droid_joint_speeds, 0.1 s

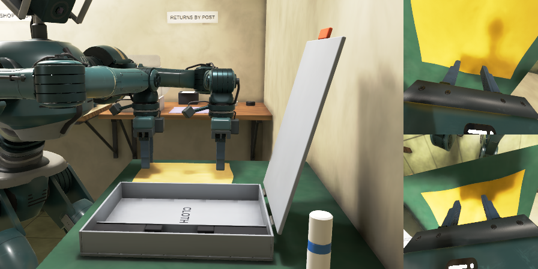R joints 92 2 -92 104 -88 88 -107, 317 76 40, 0 0 -100, -49 87 0, 48. L joints 85 39 -84 96 87 -93 85, 483 165 38, 0 -1 -100, -48 88 -1, 48. Torso joints 254. Base. Camera 966 -730 314, -51 84 -20, 86 51 0

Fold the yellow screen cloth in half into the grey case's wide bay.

[-0.09, -0.01, -0.12, -0.04, -0.12, -0.09, -0.02, 0.56, -0.11, 0.01, -0.04, -0.02, -0.09, 0.11, -0.03, 0.57, 0.000, 0.000, 0.000, 0.00]
